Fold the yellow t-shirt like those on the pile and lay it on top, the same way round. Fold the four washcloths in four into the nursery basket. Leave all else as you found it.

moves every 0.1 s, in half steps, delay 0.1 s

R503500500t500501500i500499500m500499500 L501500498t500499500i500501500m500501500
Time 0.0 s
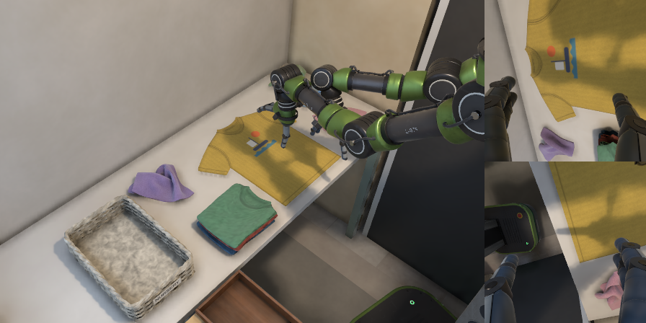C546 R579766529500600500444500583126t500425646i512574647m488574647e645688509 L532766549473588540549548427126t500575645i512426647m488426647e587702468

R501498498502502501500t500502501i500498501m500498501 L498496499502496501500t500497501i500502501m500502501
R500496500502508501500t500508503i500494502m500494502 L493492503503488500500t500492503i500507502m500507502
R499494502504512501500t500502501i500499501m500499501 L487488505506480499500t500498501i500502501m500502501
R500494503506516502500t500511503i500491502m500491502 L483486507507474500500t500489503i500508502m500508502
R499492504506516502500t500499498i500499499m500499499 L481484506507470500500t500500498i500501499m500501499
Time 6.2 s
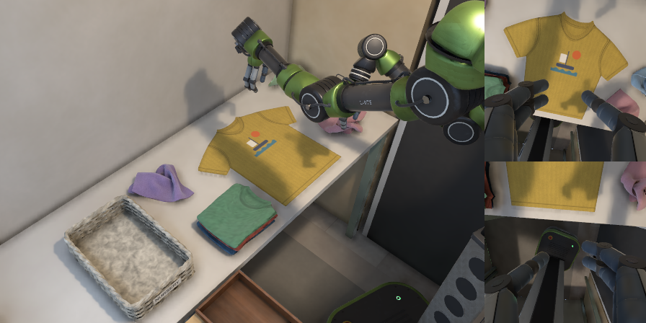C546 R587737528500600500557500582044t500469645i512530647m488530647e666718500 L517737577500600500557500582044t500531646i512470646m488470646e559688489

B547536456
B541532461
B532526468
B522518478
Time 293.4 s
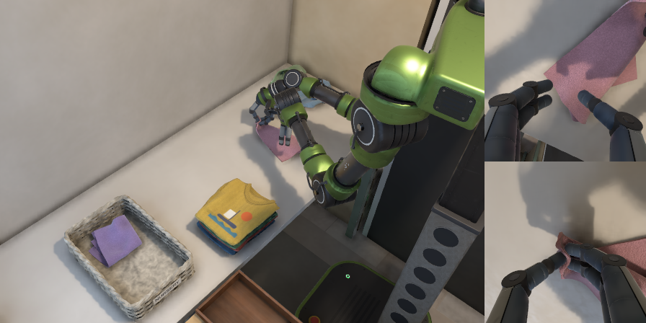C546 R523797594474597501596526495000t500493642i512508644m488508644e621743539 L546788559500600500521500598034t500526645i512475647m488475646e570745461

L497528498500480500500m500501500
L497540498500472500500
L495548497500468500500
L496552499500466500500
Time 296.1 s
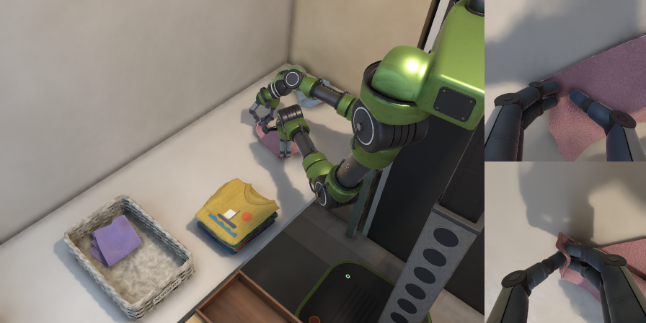C546 R523797594474597501596526495000t500493642i512508644m488508644e621743539 L544805559500600499494501600011t500513642i512485644m488485644e571746459

Lt500498500
Lt500501502i500500501m500500501
Lt500503502i500499501m500499501
Lt500501501i500500501
Lt500500501i500501501m500500501
Lt500498500i500502500m500502500
Lt500493498i500506499m500506499
Lt500491496i500508497m500508498
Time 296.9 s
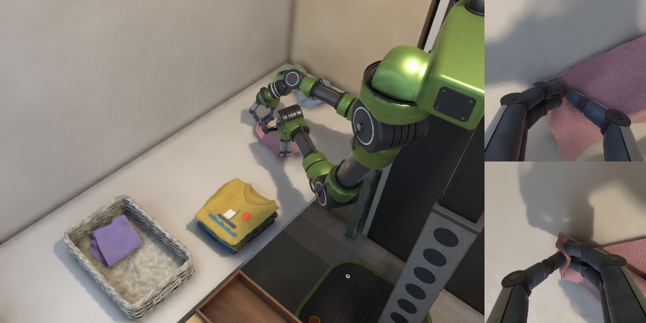C546 R523797594474597501596526495000t500493642i512508644m488508644e621743539 L544805559500600499494501600003t500509642i512489644m488489644e571746459

Lt500491496i500508497m500508498
Lt500492497i500507498m500508498
hold
Lt500491496i500508497m500509496
Lm500509496
Lt500489494i500510496m500511495
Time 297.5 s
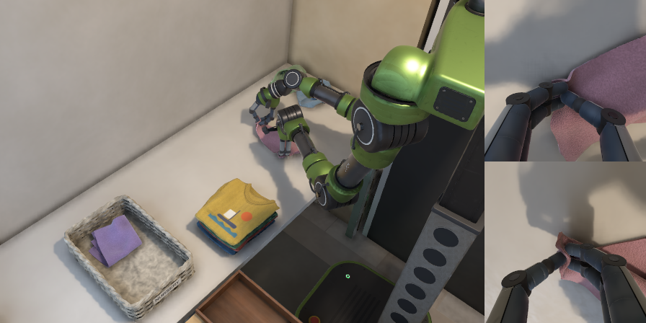C546 R523797594474597501596526495000t500493642i512508644m488508644e621743539 L544805559500600499494501600000t500502640i512495643m488495644e571746459

Lt500483490i500515493m500516492
Lt500482489i500516492m500517492
Li500516492
Lt500482489i500516492m500517491
hold
Lm500518491
hold
Li500516491
Lt500481488m500518490
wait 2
L501494498t500483490i500514493m500516492
L501484498t500494497i500505498m500507497
L501474498t500507503i500495502m500497501
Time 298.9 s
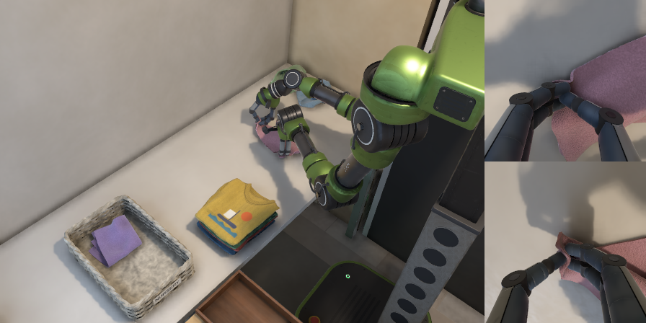C546 R523797594474597501596526495000t500493642i512508644m488508644e621743539 L544805559500600499494501600000t500501640i512498643m488496644e571746459

L501468498t500513505i500490503m500491502
L501470498t500515505i500490503m500489503
L500472500t500510503i500492502m500492502
L502478501t500507501i500493501m500494501
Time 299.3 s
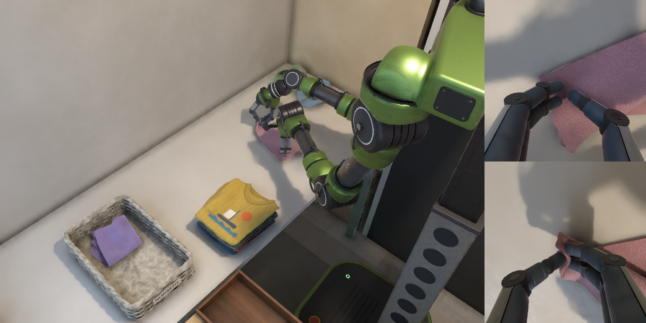C546 R523797594474597501596526495000t500493642i512508644m488508644e621743539 L544800559500600499494501600008t500513645i512489647m488488646e572746459

L500480503498502499500t500503500
L502482504t500505500i500494500m500495500
L501484506497504500500t500503500i500497500m500497500
L501486506497504500500t500506500i500494500m500494500
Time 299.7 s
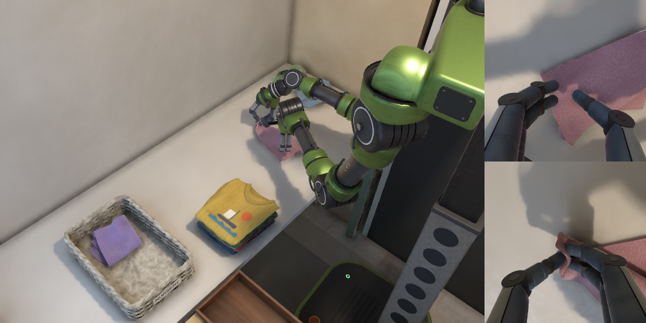C546 R523797594474597501596526495000t500493642i512508644m488508644e621743539 L544797559500600499495501600019t500519646i512482647m488483647e571746460

L502488504t500503500i500497500m500497500
L502490501t500506500i500494500m500494500
L502494501498502499500
hold
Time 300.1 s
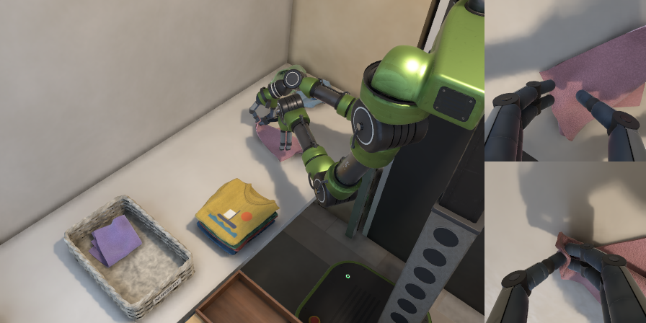C546 R523797594474597501596526495000t500493642i512508644m488508644e621743539 L544795560500600497496503600030t500524646i512477647m488477647e571745462

hold
hold
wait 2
L500504497m500499500
L498508496500498500500t500501500i500499500
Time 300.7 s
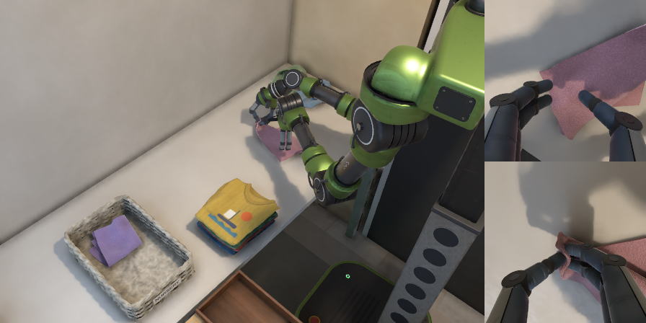C546 R523797594474597501596526495000t500493642i512508644m488508644e621743539 L544795560501600497497503600034t500527646i512475647m488475647e571745462

L496518495500496500500
L493524495
L493528495500494500500
L493528495
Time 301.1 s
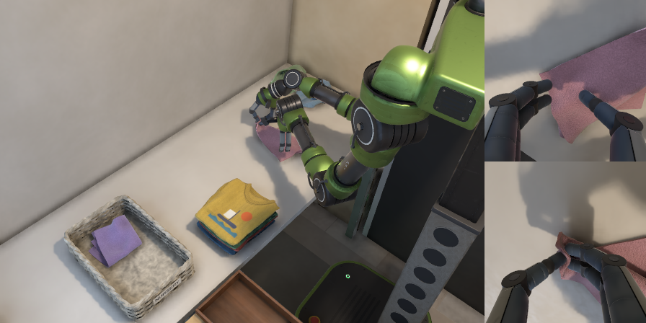C546 R523797594474597501596526495000t500493642i512508644m488508644e621743539 L544797560501600497496503600036t500527646i512474647m488474647e571745462

L496526495
L498524496
L500522497
L501520498
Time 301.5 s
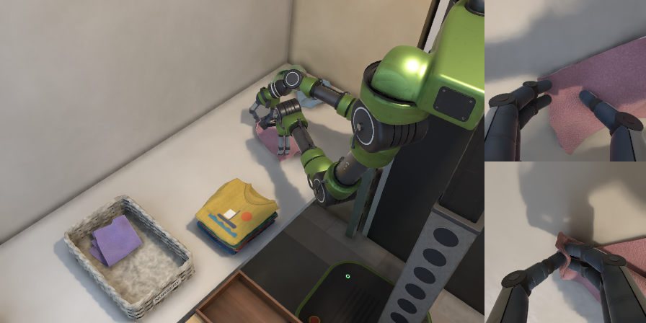C546 R523797594474597501596526495000t500493642i512508644m488508644e621743539 L543801559501600497494503600036t500527646i512474647m488474647e570745462

L501518498
L501516498
L501514498
hold
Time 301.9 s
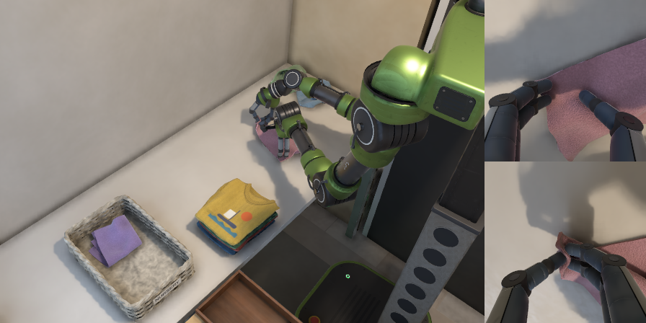C546 R523797594474597501596526495000t500493642i512508644m488508644e621743539 L543804560501600497494503600036t500527646i512474647m488474647e570745462

L502510497
Lt500501500
Li500499499m500499499
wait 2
Lt500502501
L501508496497500500500m500499500
Lt500495499i500504499m500504499
Lt500489497i500508498m500508498
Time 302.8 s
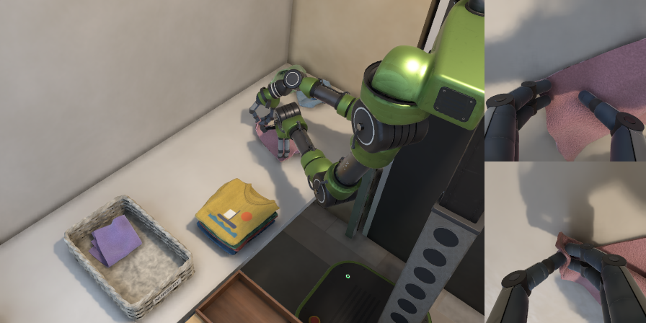C546 R523797594474597501596526495000t500493642i512508644m488508644e621743539 L543804560501600498493502600036t500527645i512473646m488473646e570745462

Lt500485495i500512497m500512497
Li500509498m500509498
Lt500495500i500505500m500505500
Lt500500502i500501501m500501501
